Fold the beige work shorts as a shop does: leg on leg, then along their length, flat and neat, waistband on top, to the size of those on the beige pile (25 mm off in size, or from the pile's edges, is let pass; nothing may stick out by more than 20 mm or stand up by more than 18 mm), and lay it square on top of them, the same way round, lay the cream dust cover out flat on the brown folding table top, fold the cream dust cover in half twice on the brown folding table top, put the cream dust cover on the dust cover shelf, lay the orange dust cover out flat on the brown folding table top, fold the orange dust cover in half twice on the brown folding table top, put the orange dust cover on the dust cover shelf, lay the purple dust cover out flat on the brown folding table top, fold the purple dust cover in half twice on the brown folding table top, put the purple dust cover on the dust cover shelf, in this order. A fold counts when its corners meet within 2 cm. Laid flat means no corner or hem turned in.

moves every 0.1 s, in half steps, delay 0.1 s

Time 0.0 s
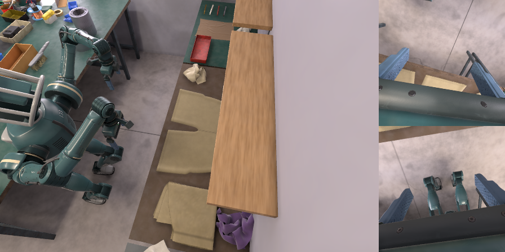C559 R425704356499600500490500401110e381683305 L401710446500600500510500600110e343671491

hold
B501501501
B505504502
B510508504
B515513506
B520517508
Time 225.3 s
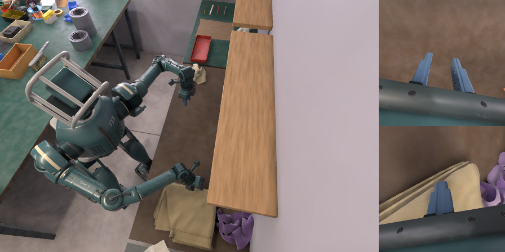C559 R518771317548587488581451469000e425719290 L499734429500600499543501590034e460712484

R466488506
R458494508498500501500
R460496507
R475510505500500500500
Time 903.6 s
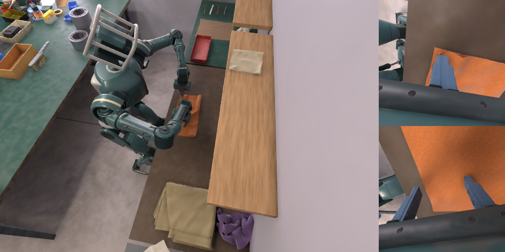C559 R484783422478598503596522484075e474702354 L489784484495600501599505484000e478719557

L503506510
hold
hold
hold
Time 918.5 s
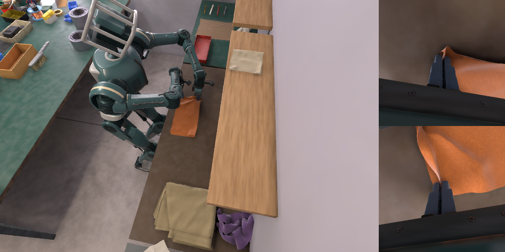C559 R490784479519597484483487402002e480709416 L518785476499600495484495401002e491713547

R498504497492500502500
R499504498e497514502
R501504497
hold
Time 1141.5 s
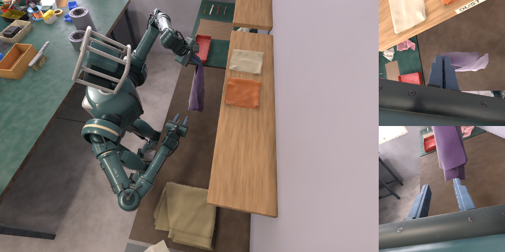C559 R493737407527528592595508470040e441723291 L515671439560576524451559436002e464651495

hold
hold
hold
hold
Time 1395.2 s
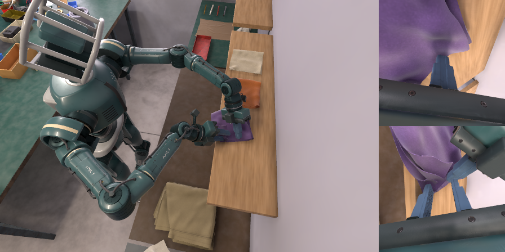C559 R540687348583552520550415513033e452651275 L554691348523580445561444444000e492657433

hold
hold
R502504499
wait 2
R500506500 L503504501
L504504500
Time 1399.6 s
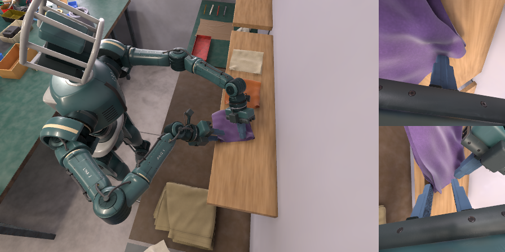C559 R535687347582553521552415513033e450651272 L559691348523581445561444444000e491657428

R509500499
R508502498
hold
hold
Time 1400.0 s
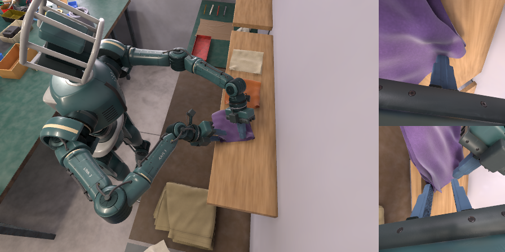C559 R536687347582553521552415513033e450651273 L559691348523581445561444444000e491657428

R502500499
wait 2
R500504500499500498489
R500506500
R499508498
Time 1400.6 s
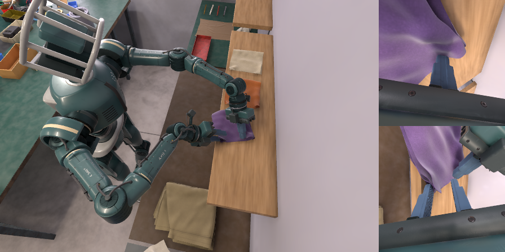C559 R536687347582552521551415513023e450651273 L559691348523580445561444444000e491657428

R499506498
hold
hold
hold
R501502497500502500489
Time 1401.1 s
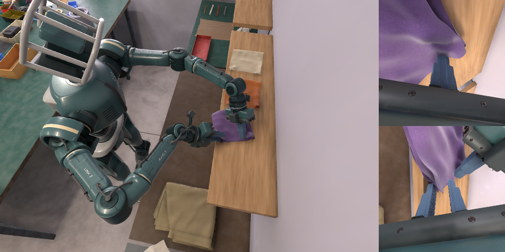C559 R536688347582553521551415513022e450652273 L559691348523580445561444444000e491657428

R499506498
R499506498
R499504498500500500497
R499502498500500500494
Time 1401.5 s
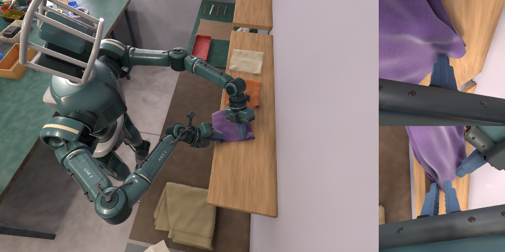C559 R536689347583552520551415512008e450652272 L559691348523580445561444444000e491657428

hold
R500502500500500500508
hold
R502500499
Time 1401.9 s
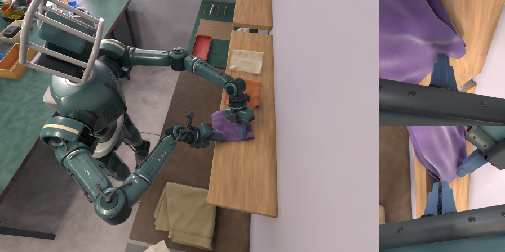C559 R535689347583552520551415513011e450653272 L559691348523580445561444444000e491657428

hold
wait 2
R501502502500500500497
R500502500500500500506
R500502500501500502506
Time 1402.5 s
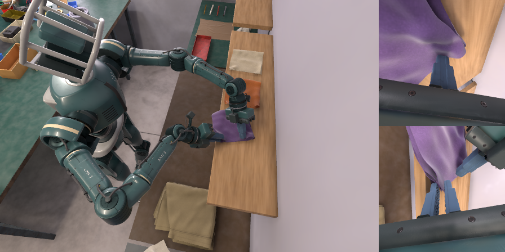C559 R536689347583552520551415513006e450653272 L559691348523581445561444444000e491657428

R500502500501500502506
R500502500
R498502501500498500506
hold
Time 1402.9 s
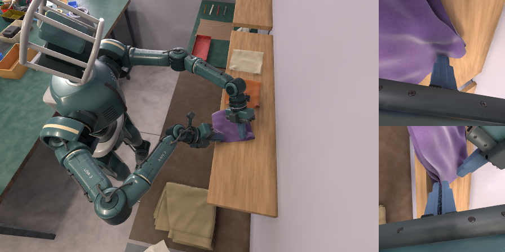C559 R535689347582553521551415512003e450653272 L559691348523580445561444444000e491657428

R500502500
hold
hold
R503502498
R505502497
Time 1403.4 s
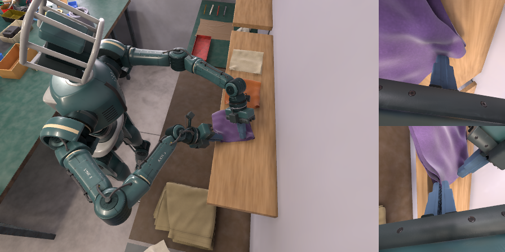C559 R535689346582553521551415513003e450653272 L559691348523580445561444444000e491657428

R507502496
R508500498
R510500497
R510500497
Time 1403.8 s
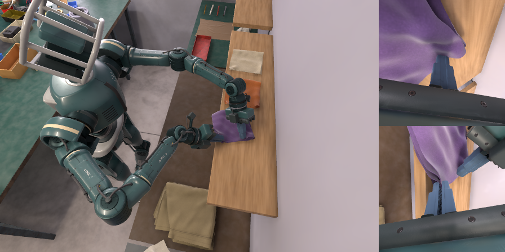C559 R537690346582553521551415513003e450653272 L559691348523580445561444444000e491657428

R510502497500502500500
R510502497
R509502495
R507502496
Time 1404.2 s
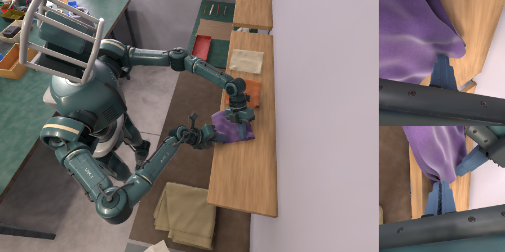C559 R539690345582553521551415512003e450653273 L559691348523580445561444444000e491657428

R505502497
R503502498
hold
hold
R500500500
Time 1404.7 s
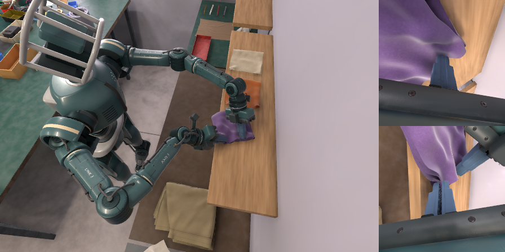C559 R539690345582553521551415512003e450653273 L559691348523580445561444444000e491657428

R496500500
R492500502499500498500
R490500503
R491502505
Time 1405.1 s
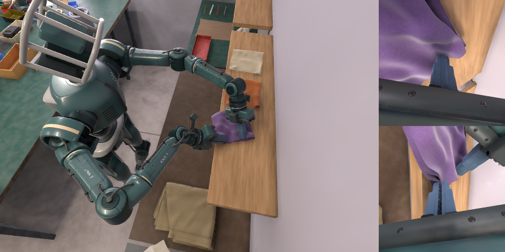C559 R538690345583552520551415513003e450654272 L559691348523580445561444444000e491657428

R491502505
R490502503
R490500503
R490500503e497490499
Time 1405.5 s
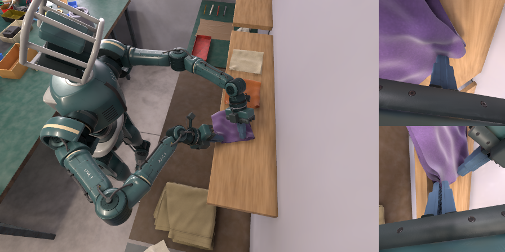C559 R535690346583552520551415512003e450654272 L559691348523580445561444444000e491657428

R493500504e497488499
R495500503e501500502
R495502503e499500498
Re499500498
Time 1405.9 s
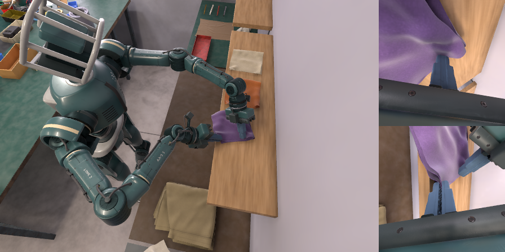C559 R534690347583552520551415512003e449653272 L559691348523581445561444444000e491657428

L503502501
hold
hold
hold
R500498500 L500490504
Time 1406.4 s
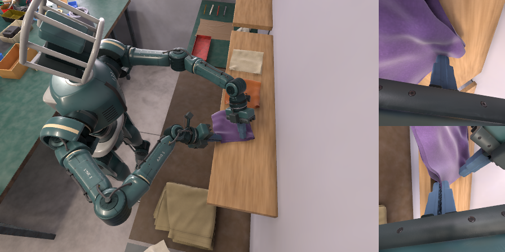C559 R534690347583552520551415512003e449653272 L559691348523581445561444444000e491657428

L501478509
R502496499 L499470510
L496470509
L499480505
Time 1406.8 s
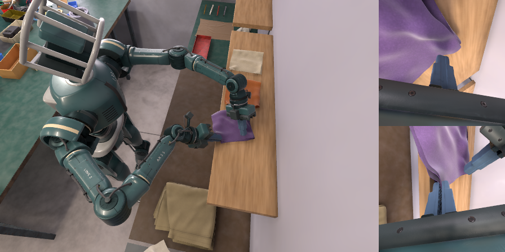C559 R534690347583552520551415512003e449652272 L558686350523581445561444444000e491654430

hold
hold
hold
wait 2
R500500500498498501500 L497498506497498499532
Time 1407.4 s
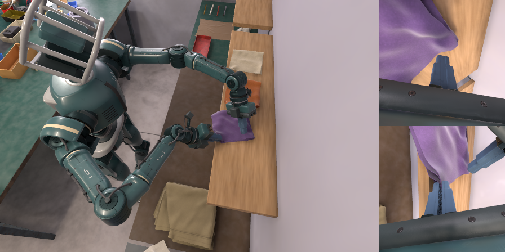C559 R534690347583552520551415513003e449652272 L558685350523581445561444444000e491654430

R500498500 L495492515495496499500
L493488527493492500500
R501496502497500499500 L489484532490490499500
R501496502496500500500 L488484535489492497500
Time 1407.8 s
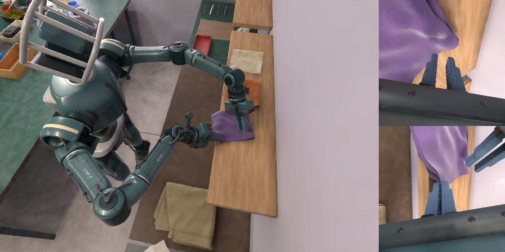C559 R534689347582553521551415514003e449652272 L557683354526578443563442449025e492654441

R501496502 L486482536489492497500
R500496500498498501500 L485482534487490498500
R500494500496498500500 L484482532487490498500e491496561
R501494502 L481484532487488498500
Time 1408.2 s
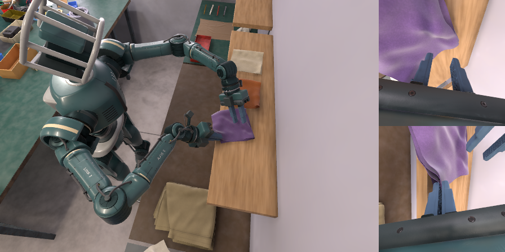C559 R534688347582554520551416516003e450650272 L554679361532572438565436459032e490655455

R502492503496498500500 L479484531487488498500
R502490503 L477486527485486497500
R501492502496498500500 L474488522482484497500
R501490502494498501500 L469494514479484496500
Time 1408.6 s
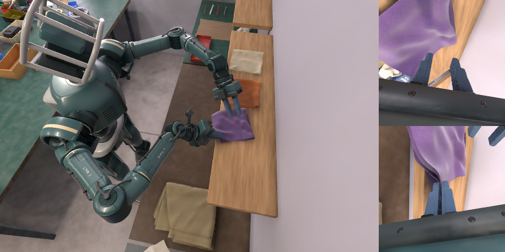C559 R535686347582554519551416520003e450649273 L548675368542563434567430476032e487655468

R502490503492498502500 L465496507479482496500
R503488505489496502500 L463498503479482496500
R505490504489496502500 L463496503479484496500
R506488503489496502500 L463498503479484496500
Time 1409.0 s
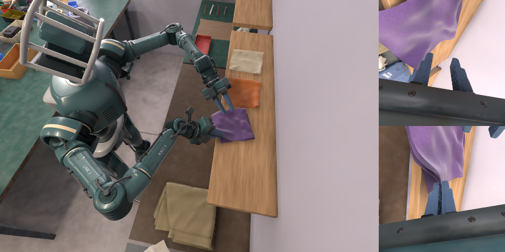C559 R535684348581556518551418526003e451646275 L541675369552552432566425493032e483658476

R505486504491496501500 L463498503479482496500
R503486505491496501500 L464500502479482496500
R505486504489496502500 L467500503477482497500
R507488505489496502500 L476500502477480497500
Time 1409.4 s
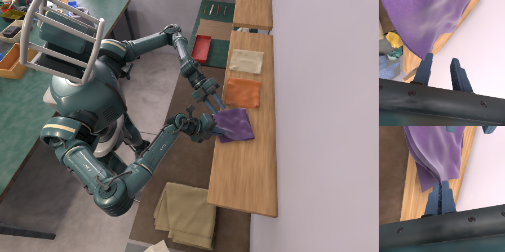C559 R536681349580558516551421534003e452643278 L533674370562539432563423514032e481665480

R506490506489496502500 L485502502477480497500
R507486508488496503500 L491508496478482494500e501542490
R509484508486496504500 L494512490478482494500
R508486509488494503500 L495516484481484495500
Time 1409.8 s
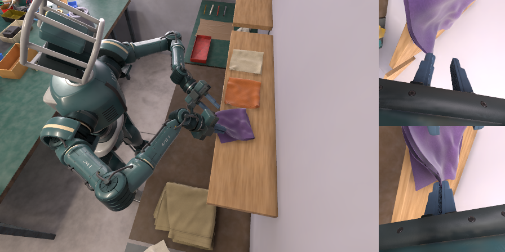C559 R538678351579561513551425542003e454639281 L530675369573525436557425535032e482674477

R506490506489496502500 L497518483484486496500
R504494502493498500500 L497514483487490498500
R503496501496498500500 L497510488492492498500
L501506495
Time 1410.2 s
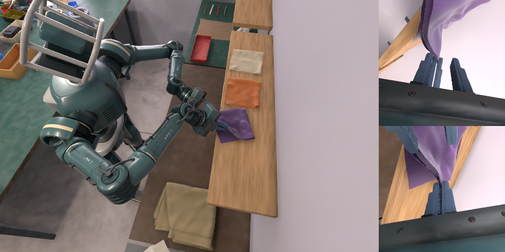C559 R539677352578562511550429549003e455637284 L529678366579517441551429549032e483683472

R501500502
L500502500
hold
hold
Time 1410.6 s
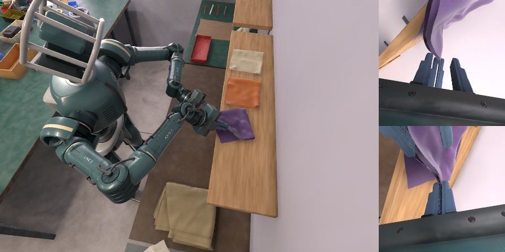C559 R539676352577562511550429549003e455637284 L529679366580516442550429550032e483683471

hold
R502498499498500501500 L502498499497500502500
R502494499496500505500 L503496498494502506500
R504492500493498508500 L503494498492502507500
R506488499492498509500e503480517 L504492500491502508500
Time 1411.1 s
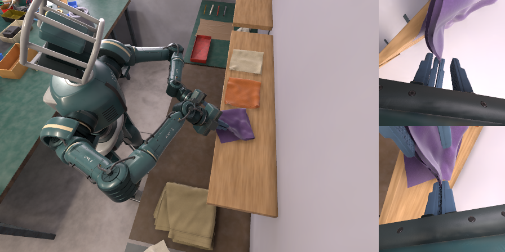C559 R540675352575566509553433552003e455636285 L530678365579516441553433552032e482683472

R506488499492500509500 L505492497491502508500
R504490500492500509500 L505492497491502508500
R506490499492500509500 L505492497489502509500
R506488499493500511500 L505492497489502509500
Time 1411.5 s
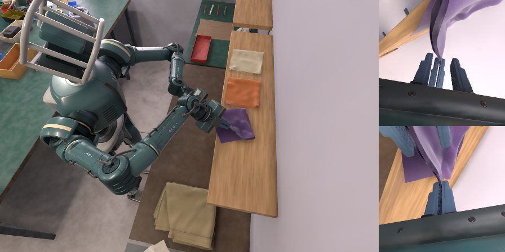C559 R541673352570571505557440556003e456633289 L531677365577516438557440556032e482683472

R504490500494498510500 L503494498490502506500
R503492501495498507500 L503494498491502505500
R503492498496500505500 L503494498493502504500
R502494499497500502500 L502496499
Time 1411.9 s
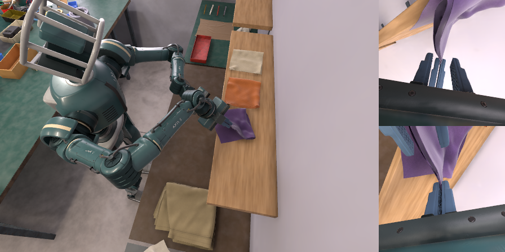C559 R542671351566575503560446559003e458631292 L532675364576515436560446559032e482684472

R502496499498500501500 L500500500499500503500
L500500500
R500500500
hold
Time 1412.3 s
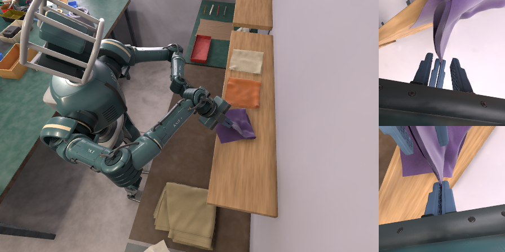C559 R542671351566576502560446559003e458631293 L532675364575516436561447559032e482684472

hold
L502502496
L504504491
L508508486
L512508484
L515506482
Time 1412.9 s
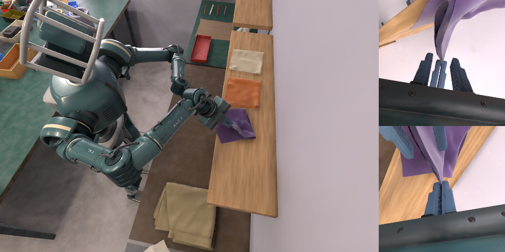C559 R542671351566576502560446559003e458631293 L533676362575516436561447559032e483685469

L516504484
L517504486
L518504487e506494490
L515502487
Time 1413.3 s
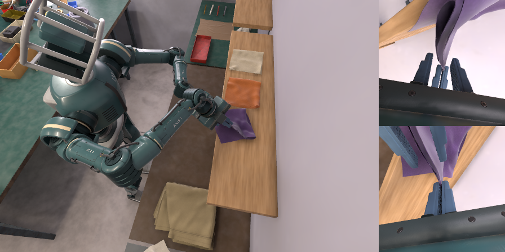C559 R542671351566576502560446559003e458631293 L537677359575516436561447559032e484685466

L515500489
L511502491
L508502493
hold
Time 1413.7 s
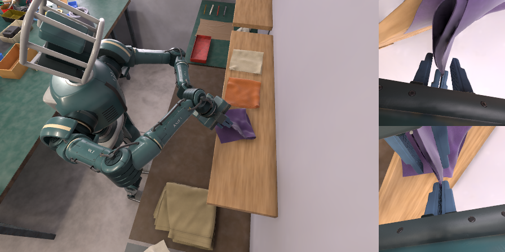C559 R542671351566576502560446559003e458631293 L540678356575516436561447559032e485684464

hold
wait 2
L500500500500500500496
hold
hold
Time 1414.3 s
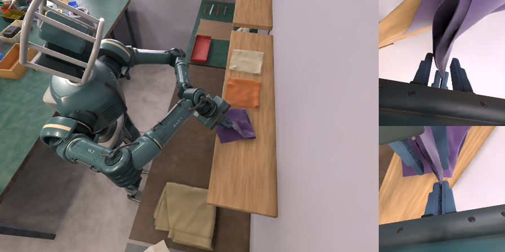C559 R542671351565576502560446559003e458631293 L540678356575516436561447559028e485684464

L500500500500500500496
hold
L500500500500500500496
hold
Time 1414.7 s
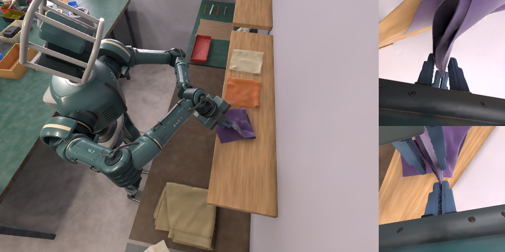C559 R542671351566576502560446559003e458631293 L540678356575516436561447559021e485684464

L500500500500500500496
hold
L500500500500500500496
hold
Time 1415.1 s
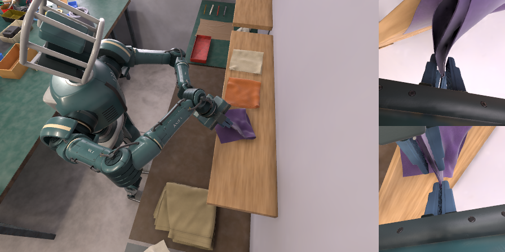C559 R542671351565576502560446559003e458631293 L540678356575516436561447559013e485684464

L500502500500500500497
R500500500500500500500
L497500499500500500497
hold
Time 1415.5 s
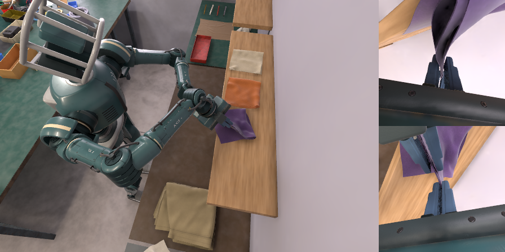C559 R542671351565576502560447559004e458631293 L540678356576515436561447559007e485685464

L499502498500502500497
hold
hold
L496502498
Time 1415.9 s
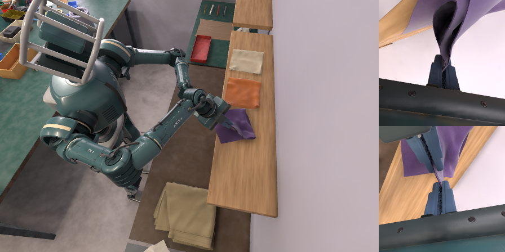C559 R542671351565576502561447559004e458631293 L540677357576515436561447560003e485685464

hold
L496502498500502500506
hold
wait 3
R501496502502500499526
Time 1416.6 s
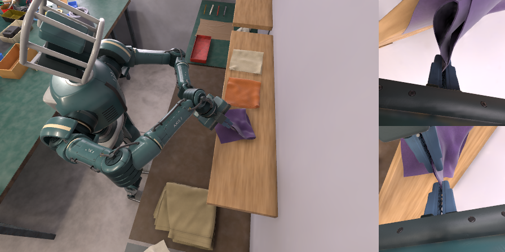C559 R542671351565576502561447559004e458631293 L540678356576515436561447560004e485685464

hold
hold
hold
hold
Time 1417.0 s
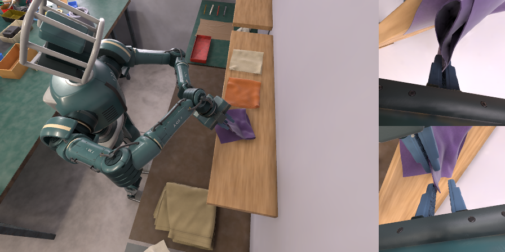C559 R542671351565576502560446559030e458631293 L540678356575515436561447559003e485685464

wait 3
R499496498
R496488498498500501500
R494482490
R494484482500498500500
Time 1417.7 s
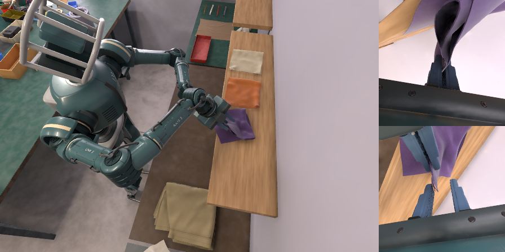C559 R541669351565576502560447559030e457630292 L540678356575515436561447559003e485685464

R501492478507494500500
R508502482515490503500
R514508480518488503500
R516510479517488502500
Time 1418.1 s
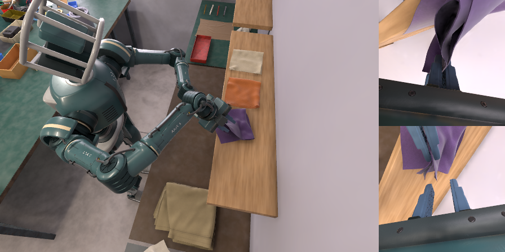C559 R542668347564576511558443559030e455634286 L540678356575515436561447559003e485685464

R519510480515490503500
R518512483515490503500
R520512486517488502500
R522514490517488502500
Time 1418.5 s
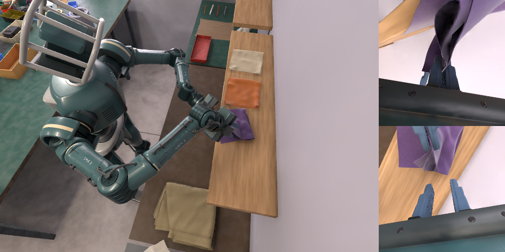C559 R546670343561576525554438556030e455641282 L540678356575515436561447559003e485685464

R521516497518488503500
R520520502520488502500
R519524505520486502500
R518524503517488502500e512530505
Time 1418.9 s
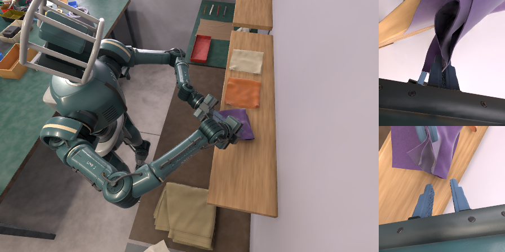C559 R550674342556572541551431552030e457649282 L540678356575515436561447559003e485685464

R515522503515490503500e510528506
R511520503513490502500e504526502
R506516503510492501500
R506510503507496500500
